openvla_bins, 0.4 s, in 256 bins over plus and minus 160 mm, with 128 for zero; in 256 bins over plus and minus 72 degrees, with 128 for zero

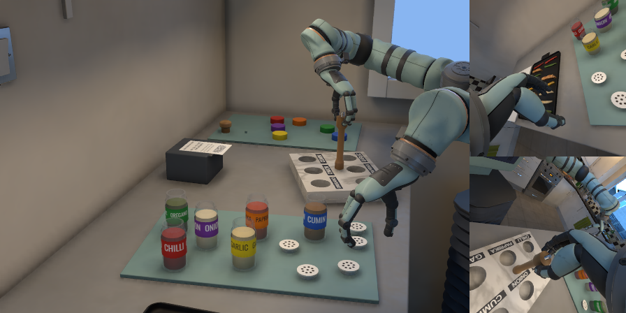R 253 -89 1299, 1 94 34, 38 31 -87, 28, tips 12 19 104, 20 60 106, 5 60 106. L 200 115 819, 0 94 35, 93 -13 33, 55, tips 12 -5 104, 20 -73 106, 5 -73 105. Base. Camera 530, -1 -94 -35

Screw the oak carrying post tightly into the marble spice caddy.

128 128 128 128 157 139 24 129 131 129 128 124 128 128 122 128 128 128 128 128 128 128 174 128 128 128 128 128 128 128 128 128 128 128 128
